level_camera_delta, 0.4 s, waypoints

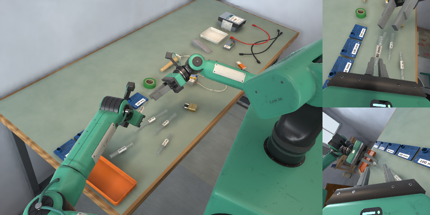R 49 758 870, -73 41 -55, -25 59 77, 40. L -13 809 797, 33 75 57, 86 2 -52, 13. Camera 900, 7 68 73, 100 -10 0

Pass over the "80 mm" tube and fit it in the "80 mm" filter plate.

R492505493 L498497511505492494487
